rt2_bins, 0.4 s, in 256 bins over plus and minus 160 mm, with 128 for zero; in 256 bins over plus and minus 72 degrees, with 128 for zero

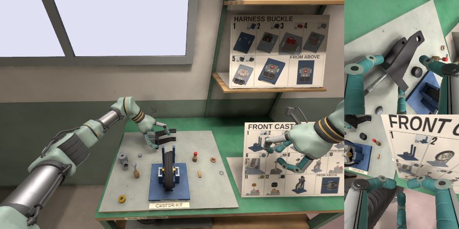R 434 -307 230, 28 28 -92, -20 -92 -34, 26, tips 0 -21 133, 18 10 132, -18 10 132. L 645 99 70, 4 -57 -82, 6 -82 57, 85, tips 0 50 147, 44 -25 146, -44 -25 147. Base. Camera 114 4 614, 80 5 -60, 6 -100 0

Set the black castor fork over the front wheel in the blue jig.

0 128 128 128 128 128 128 208 128 128 128 128 128 128 128 128 128 128 128 128 128 128 128 147 128 117 122 120 133 122 136 133 123 128 128 128
